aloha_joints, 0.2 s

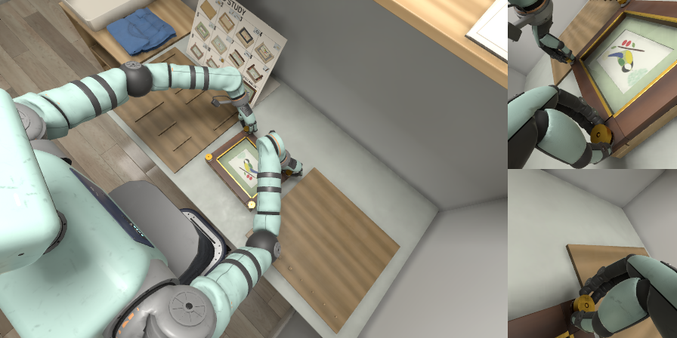R joints 43 14 -34 78 46 -135 143, 539 -171 56, 0 0 -100, 49 -87 0, 18, tips 13 23 105, 21 53 106, 5 54 105. L joints 68 27 -68 49 129 -68 -53, 560 65 56, 0 0 -100, 0 100 0, 18, tips 12 -24 104, 20 -55 106, 6 -55 105. Torso joints 300. Base. Camera 183 -228 871, 31 18 -93, 68 -73 8
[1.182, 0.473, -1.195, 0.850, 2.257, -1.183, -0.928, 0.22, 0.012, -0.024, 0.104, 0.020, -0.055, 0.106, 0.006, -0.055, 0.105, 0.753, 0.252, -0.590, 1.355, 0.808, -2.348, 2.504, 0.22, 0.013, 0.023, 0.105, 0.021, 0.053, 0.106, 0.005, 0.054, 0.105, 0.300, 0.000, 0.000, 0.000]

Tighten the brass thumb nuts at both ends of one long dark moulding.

[1.176, 0.496, -1.208, 0.897, 2.226, -1.129, -0.873, 0.25, 0.012, -0.024, 0.104, 0.020, -0.057, 0.106, 0.006, -0.057, 0.105, 0.746, 0.283, -0.618, 1.387, 0.809, -2.302, 2.447, 0.24, 0.012, 0.023, 0.104, 0.020, 0.054, 0.105, 0.005, 0.056, 0.105, 0.300, 0.000, 0.000, 0.000]
